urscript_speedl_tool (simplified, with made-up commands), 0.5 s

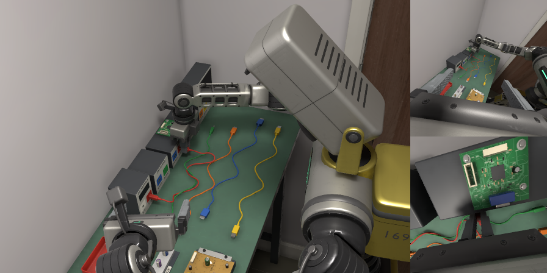R -122 1024 1121, -5 100 2, 37 0 93, 11. L -133 671 571, 9 43 90, 100 -8 -6, 110. Base. Camera 1071, -4 66 75, 100 6 0

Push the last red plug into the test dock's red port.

right: speedl(in_tool([0.024, 0.001, 0.001, 0.00, 0.00, -0.01]), a=5)
right: rq_move(255)
left: speedl(in_tool([0.000, 0.000, 0.000, 0.00, 0.00, 0.00]), a=5)
left: rq_move(0)
set_base([0.000, 0.000, 0.000])
